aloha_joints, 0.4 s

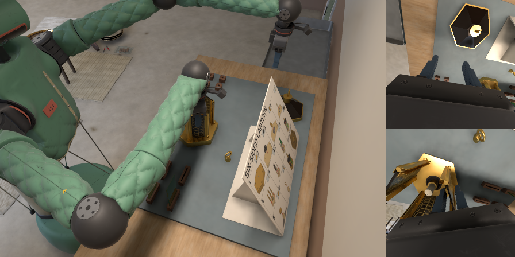R joints 104 39 -93 110 -78 92 -120, 713 -95 139, 0 0 -100, 18 -98 0, 22. L joints 110 19 -109 51 112 -92 10, 1030 166 209, 0 0 -100, -34 -94 0, 58. Torso joints 491. Base. Camera 739 -818 918, -4 66 -75, 100 2 -3
[1.924, 0.326, -1.905, 0.888, 1.958, -1.610, 0.170, 0.53, 1.819, 0.679, -1.617, 1.915, -1.365, 1.602, -2.086, 0.20, 0.491, 0.000, 0.000, 0.000]

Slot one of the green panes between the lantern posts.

[1.924, 0.326, -1.905, 0.888, 1.958, -1.610, 0.170, 0.53, 1.828, 0.678, -1.608, 1.910, -1.353, 1.614, -2.087, 0.20, 0.491, 0.000, 0.000, 0.000]
